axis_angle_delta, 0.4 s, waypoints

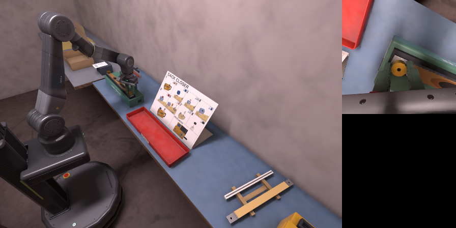R 535 150 114, 0 0 -100, -62 79 0, 26. Base. Camera 263 -784 787, 40 62 -68, 86 -52 4

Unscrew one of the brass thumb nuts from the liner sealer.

position: -0.1 0.0 0.1; rotation: 0.00 0.00 1.00 17.4; gripper: 0.0
base: -0.1 0.0 0.0
